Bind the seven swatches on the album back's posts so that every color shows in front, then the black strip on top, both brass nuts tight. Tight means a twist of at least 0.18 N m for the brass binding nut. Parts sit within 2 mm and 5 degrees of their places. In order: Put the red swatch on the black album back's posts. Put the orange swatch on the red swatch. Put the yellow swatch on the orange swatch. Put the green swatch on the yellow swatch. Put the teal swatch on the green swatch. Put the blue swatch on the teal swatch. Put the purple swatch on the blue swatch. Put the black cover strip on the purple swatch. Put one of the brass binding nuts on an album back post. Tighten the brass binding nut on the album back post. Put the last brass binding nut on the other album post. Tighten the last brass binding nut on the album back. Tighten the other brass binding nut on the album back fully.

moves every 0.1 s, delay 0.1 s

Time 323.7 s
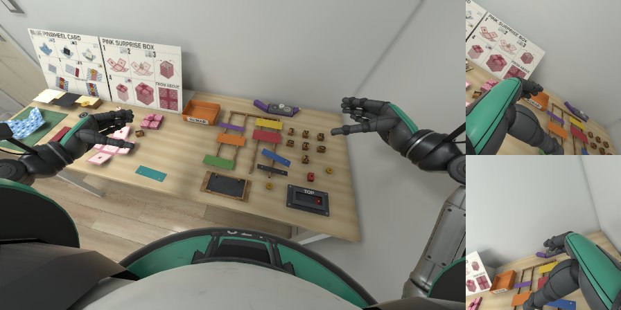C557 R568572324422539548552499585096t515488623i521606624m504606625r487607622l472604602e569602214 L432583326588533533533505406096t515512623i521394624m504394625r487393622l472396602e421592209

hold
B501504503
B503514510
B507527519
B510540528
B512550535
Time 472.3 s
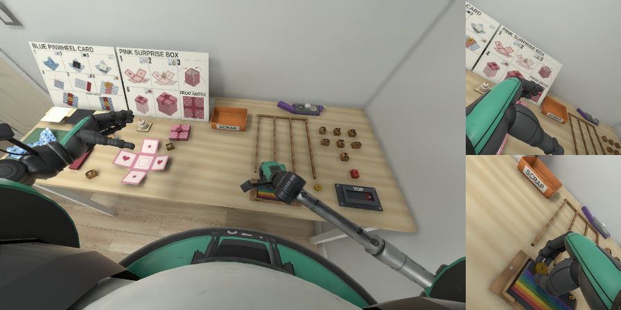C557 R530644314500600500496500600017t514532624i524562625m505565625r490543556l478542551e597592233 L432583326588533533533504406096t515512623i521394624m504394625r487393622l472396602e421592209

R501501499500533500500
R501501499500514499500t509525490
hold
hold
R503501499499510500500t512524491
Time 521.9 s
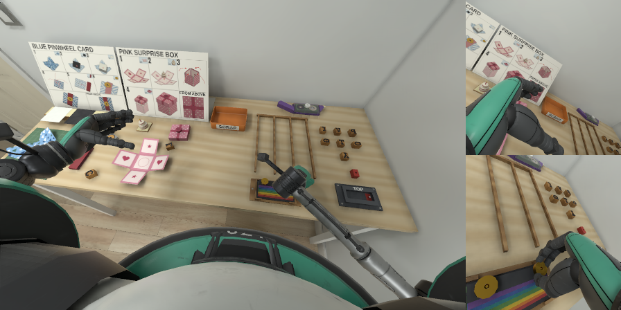C557 R552644311499600501582500557017t514531623i524563625m506563625r490543556l478542551e587597228 L432583326588533533533505406096t515512623i521394624m504394625r487393622l472396602e420592209

hold
hold
hold
R500499498t505521493i498489496m500487495
R500498498t501507498i499496499m500496499
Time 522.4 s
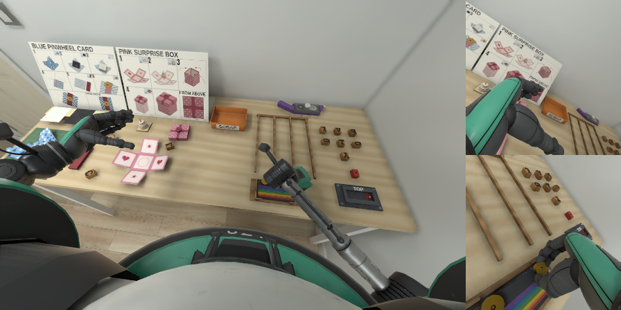C557 R552644311500600501592500540017t513531623i524562625m506564625r490543556l478542551e579601231 L432583325588533533533505406096t515512623i521394624m504394625r487393622l472396602e420592209

Rt500499500i500501500m500501500
R500499499499497500500t500499500m500501500
R501499499499478500500t500499500i500502500m500501500
R501499499500456500500t500498500i499502500m500502500
R501499499500444500500t500497500i499503500m500504500e563467485
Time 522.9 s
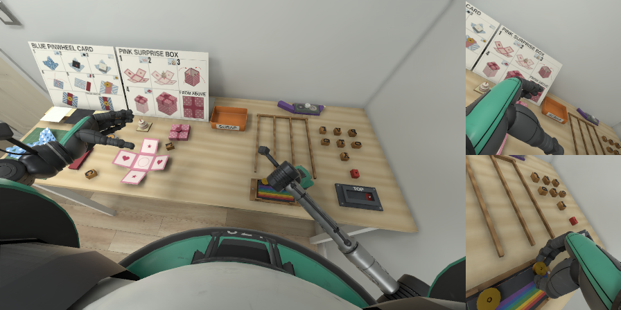C557 R553643311500600500582500557022t513528623i524565625m506566626r490543556l478542551e582600230 L432583325588533533533504406096t515512623i521394624m504394625r487393622l472396602e421592209

R501499499500441500500t499497499m500503499
R501499500500441500500t500498500
R500500500499441501500t501499501i500501500r500499502l500500503
R499499500499441501500r500496504l501498505
R500498500500442501500
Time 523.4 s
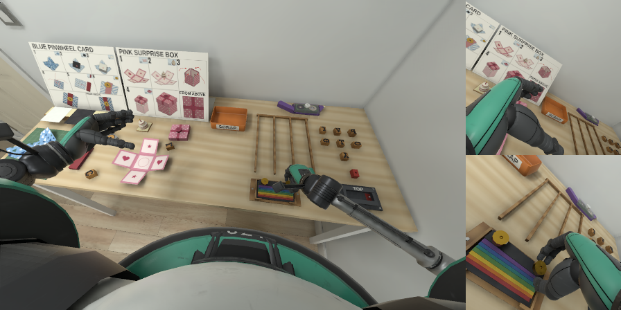C557 R553644310501600499495501600029t513525624i523568625m506569625r490543557l478542553e611580226 L432583326588533533533505406096t515512623i521394624m504394625r487393622l472396602e421592209

R501498500500449502500t501499500i500501500r500499506l500499502
R502498501500456502500l500500502e516468524
R501498501500460501500
R501498502500461501500t501500500r500500502l500500502
R500498501500461501500r500500502
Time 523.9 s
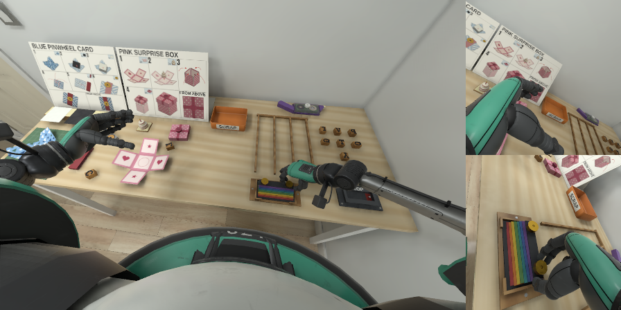C557 R553644310501600499423502564030t514524624i523569625m506569625r490540564l478540557e622563236 L432583326588533533533505406096t515512623i521394624m504394625r487393622l472396602e421592209

R500498501500460501500
R499499501500454501500l500499501
R499499501499447501500
R499499501499442501500l501499501
R499499501499441500500
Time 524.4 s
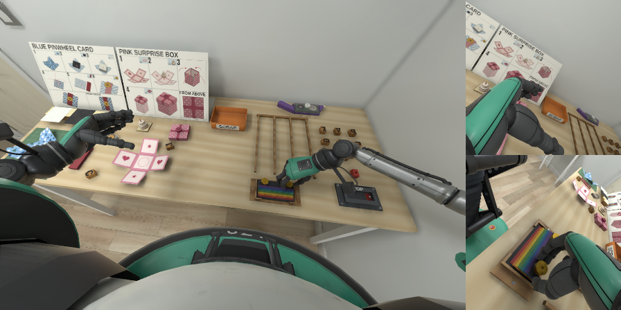C557 R553644311500600500401500488030t515524624i523569625m506570625r490540565l478540559e617565248 L432583326588533533533505406096t515512623i521394624m504394625r487393622l472396602e421592209

R498499501499442500500e471506544
R498499500499442499500
R499499500499442499500e471497540
R500500500500441499500
R500500501500441499500
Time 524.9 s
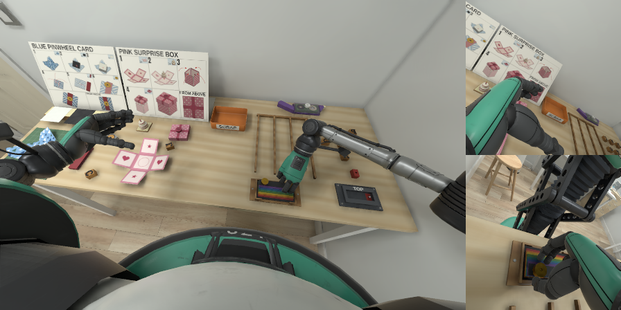C557 R553644310500600500459500409030t515524624i523569625m506570625r490540566l479539559e604568268 L432583325588533533533504406096t515512623i521394624m504394625r487393622l472396602e421592209

R499499501500442499500e477493524
R499499501500442499500e481486524
R499499501500445499500e487479523
R500499501500464498500
hold
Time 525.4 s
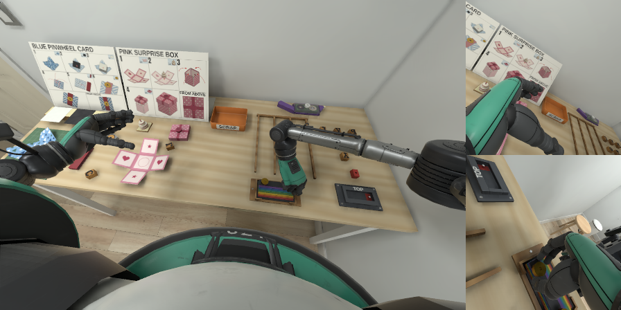C557 R553644311500600500553500415030t515524624i523569625m506570625r490540566l479539559e594563281 L432583326588533533533504406096t515512623i521394624m504394625r487393622l472396602e421592209

hold
R500500500500500500500
Rt500502500i500498500m500498500
R500500500t500504500i500495500m500493500
Rm500496500
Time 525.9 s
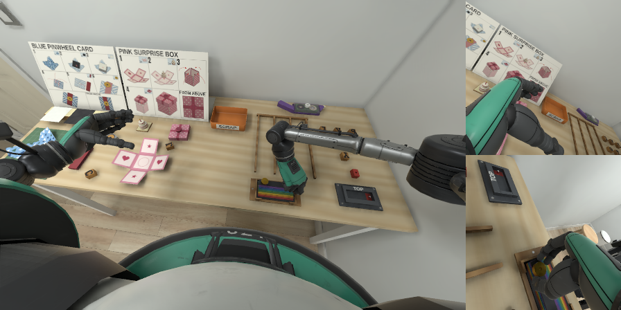C557 R552643311500600500557500418028t515525624i523568625m506568625r490540566l479539559e593561282 L432583325588533533533505406096t515512623i521394624m504394625r487393622l472396602e420592209

Rt500504500i500495500m500496500
Rt500503500i500495500m500501500
Rt500504499i500498499m500498499
R500500500500502500500t502517495i499492497m500492497r500500498l500500498
R500501500500514500500t503524492i498489496m500488496r500500497
R500502500500526500500t502519494i498491497m500491497l501500497
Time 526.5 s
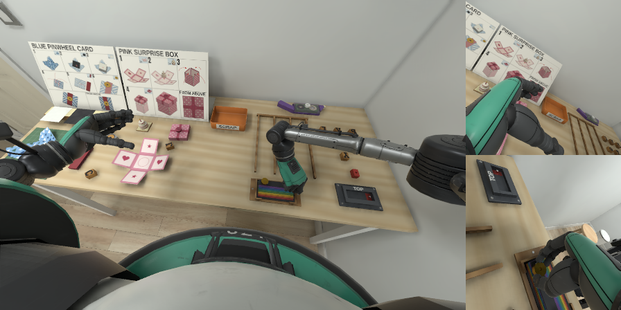C557 R553643311500600500555500417019t515530624i524563625m506564625r490540565l479539558e593561282 L432583325588533533533505406096t515512623i521394624m504394625r487393622l472396602e421592209

R501502499500533501500t503521493i498489497m500489496r500500497
R500503499500532501500t505524491i498488496m499488495r500500497l501501498e508502492
R500502499500521500500t508528489i498487495m499486494l500500498
R499502499500509500500t509531486i497486494m499485493r500500497l500500498
Rt510531487i497487495l500500498
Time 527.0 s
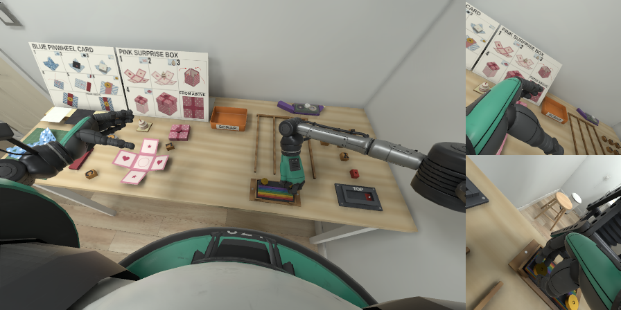C557 R553644311501600500513500401016t510531623i524561624m506564625r490540560l479540555e595563279 L432583326588533533533505406096t515512623i521394624m504394625r487393622l472396602e420592209

R499502499t511530486r500501497l500501498
R499502499500503500500t511530487i497486495l500501498
R499502499500521500500
R500502499501538500500t511530487r499501499l500501499
R500502499500531501500
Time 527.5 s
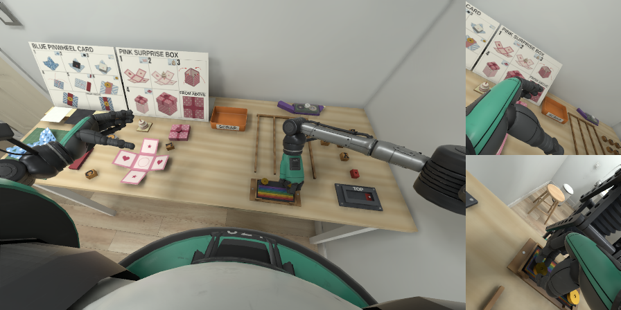C557 R553644311501600500494500400016t511532623i524562625m506564624r490541557l479541552e597564278 L432583326588533533533504406096t515512623i521394624m504394625r487393622l472396602e421592209

R500502499500514501500
Rt512529488r500501499
hold
R500502499500502500500
R500502499500513500500
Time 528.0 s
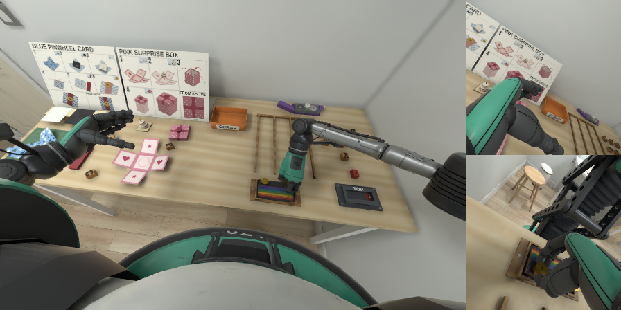C557 R553644311500600500474500404016t513531623i524562625m506564624r490542556l478542551e600565275 L432583326588533533533504406096t515512623i521394624m504394625r487393622l472396602e421592209

R500501500500524500500t511529488i497486495m500486495
R500501500500520500500
hold
R500502500501502500500
Rt512527489r500501500
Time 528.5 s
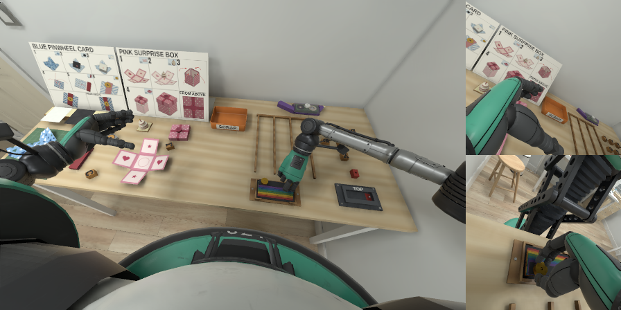C557 R553644311500600499452500412016t513531623i524562625m506564625r490542556l478542551e603565272 L432583326588533533533505406096t515512623i521394624m504394625r487393622l472396602e421592209

hold
R500502500500504500500t512526489i497487495m499487494
R500502500500520500500e511498490
R500502500501537500500
R500501500501547500500t512527489i496486495
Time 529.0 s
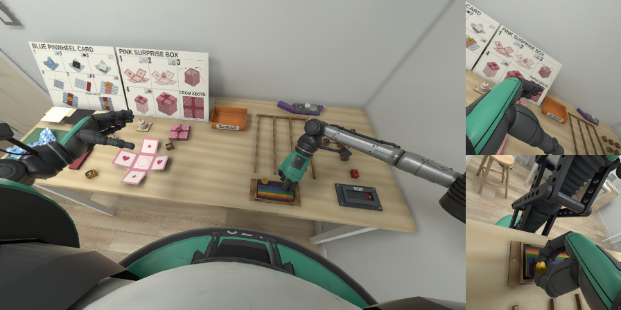C557 R553644311501600499437500422016t513531623i525562625m505564624r490543556l478542551e605565270 L432583326588533533533504406096t515512623i521394624m504394625r487393622l472396602e421592209

R501501500501547501500t512529488i496485495m501487494
R500501501501532501500t513529487
Ri497484494m500485493
hold
hold
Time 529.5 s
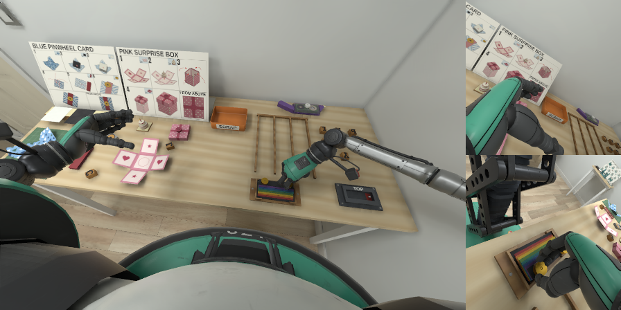C557 R553644311500600500407500463017t512532623i524563625m507564624r490543556l478542551e614564258 L432583326588533533533505406096t515512623i521394624m504394625r487393622l472396602e421592209

R501501500500517500500
R501501499500530500500e514491481
R501500499501524500500t515528487m499486494
R500500500501510500500
Rt507529487m499484493
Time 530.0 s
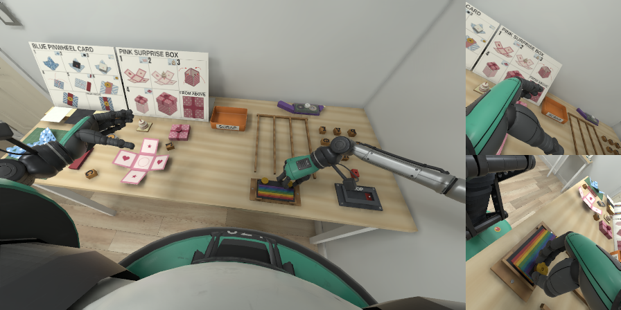C557 R553644311500600500401500490014t521533623i524560624m506565624r490543556l478542551e617561254 L432583326588533533533505406096t515512623i521394624m504394625r487393622l472396602e421592209

R501501502500501500500t498521491i498487495m500481492
R504501502t492510497i499490497m500486495
Rt492508497m500488496
Rt495507498i499492498m500489496
R504502501t494498501i499497499m500494497r500499502l500500501
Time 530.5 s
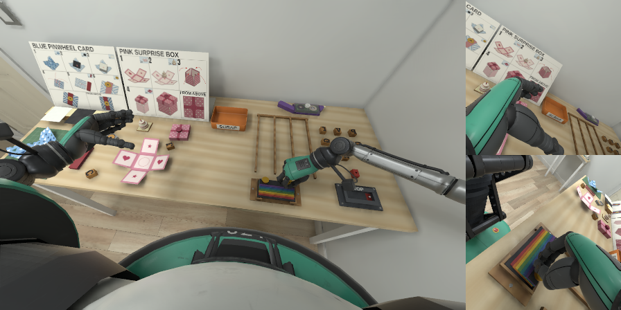C557 R552644311499600499400499491000t527551617i523555623m505559624r490543556l478542551e618561253 L432583326588533533533505406096t515512623i521394624m504394625r487393622l472396602e421592209

R503502500t491483506i500508501m500504500r500496504l501498503
R502502498t490473507i501514501m500511501r500498508l501498507
R501501497t489471507i501514501m501513501r500499507
R501501498t487468506m501509501
R499500498t489479501r500500502l500500502
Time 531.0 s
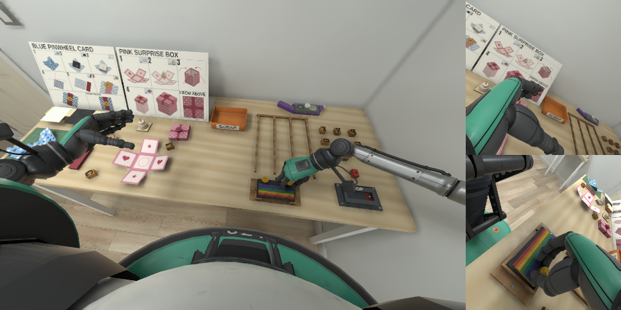C557 R552644310500600500400500492027t519527624i524570625m506570625r490540564l479539558e618561253 L432583326588533533533505406096t515512623i521394624m504394625r487393622l472396602e421592209

R499498498t496493500
R499495498t501504500m500499500r500500501
R500492498t503507500
R501490499t502506500
R501487500
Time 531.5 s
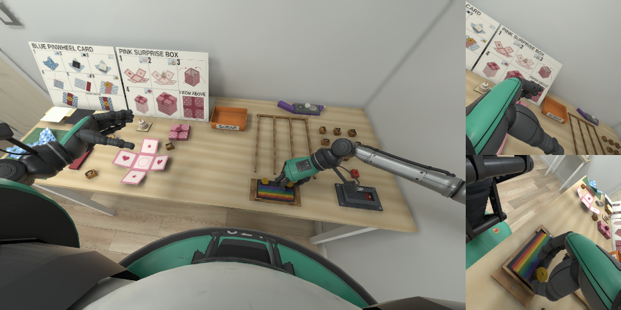C557 R552642308500600500400500491036t514520624i524572625m507571625r490540566l479539559e619560252 L432583326588533533533505406096t515512623i521394624m504394625r487393622l472396602e421592209

R500485501
R500490501
hold
R500499500
hold
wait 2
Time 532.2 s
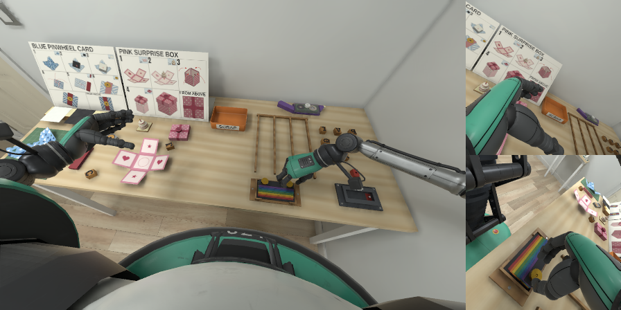C557 R552637309500600500400500491034t515522624i524572625m507571625r490540566l479539559e620558251 L432583326588533533533505406096t515512623i521394624m504394625r487393622l472396602e421592209

R492500502500511500500
R484500504500522500500
R479499504501528500500
R479499504501529500500
R479499504501529500500
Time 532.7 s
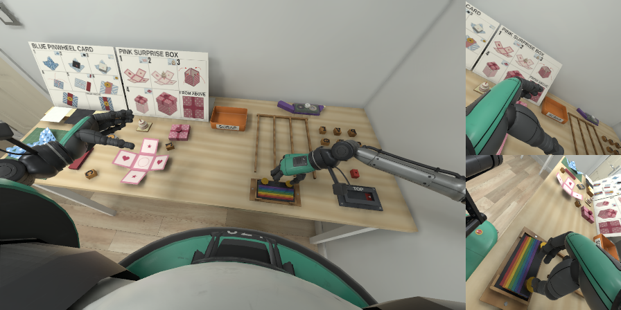C557 R545637310500600500402500521034t515522624i524572625m507571625r490540566l479539559e620558249 L432583326588533533533505406096t515512623i521394624m504394625r487393622l472396602e421592209

R479499505501529500500
R478498505501529500500
R478499505501528501500
R479504505501523501500
R482511504501516500500
